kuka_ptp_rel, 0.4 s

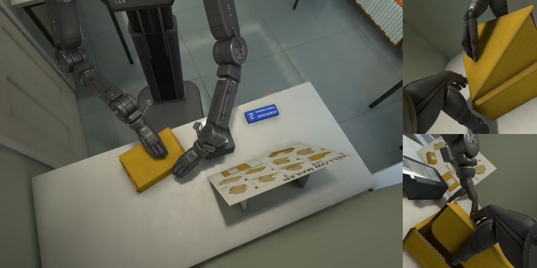R joints 15 20 -43 95 14 -45 14, 497 -27 856, 17 11 -98, 83 52 21, 78, tips 13 -5 105, 17 86 105, 3 86 106, -11 82 102, -23 81 89. L joints 38 16 -49 51 81 -43 -58, 570 60 812, 2 -16 -99, -50 85 -15, 81, tips 12 10 103, 18 -90 104, 3 -90 105, -11 -90 102, -24 -88 86. Torso joints 841. Base. Camera 837 85 1740, -38 6 -92, 15 99 0

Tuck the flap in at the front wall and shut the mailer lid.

R: PTP_REL {A1 0.09, A2 -0.15, A3 -0.05, A4 -0.06, A5 -0.22, A6 -0.58, A7 0.04}
R: GRIP(63.7)
L: PTP_REL {A1 0.02, A2 -0.03, A3 0.02, A4 -0.08, A5 0.03, A6 -0.01, A7 -0.06}
